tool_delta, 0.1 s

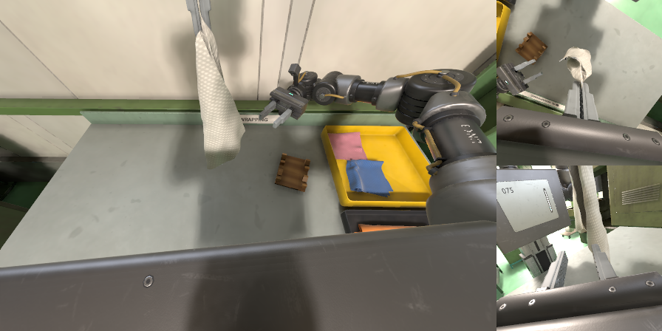R 62 336 369, -65 0 -76, -76 0 65, 40. L -69 99 307, 0 98 -18, -98 -4 -21, 2. Base. Head -5 58. Camera 602, 0 85 53, 100 0 0

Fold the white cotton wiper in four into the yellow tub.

R500500500 L500500500500500500498 E500500
